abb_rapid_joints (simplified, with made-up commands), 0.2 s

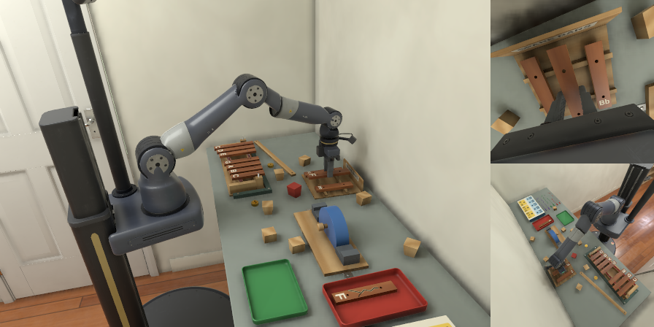R joints 2 70 42 0 68 14, 691 -25 55, -1 -1 -100, -27 -96 1, 29. Torso joints 525. Base. Camera -17 -1040 737, 30 84 -45, 92 -38 -9
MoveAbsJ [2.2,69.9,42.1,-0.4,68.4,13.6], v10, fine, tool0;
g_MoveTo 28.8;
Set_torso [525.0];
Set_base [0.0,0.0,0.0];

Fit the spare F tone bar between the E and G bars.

MoveAbsJ [0.7,65.3,46.1,-0.4,69.1,15.0], v200, fine, tool0;
g_MoveTo 20.9;
Set_base [-0.1,0.1,0.0];
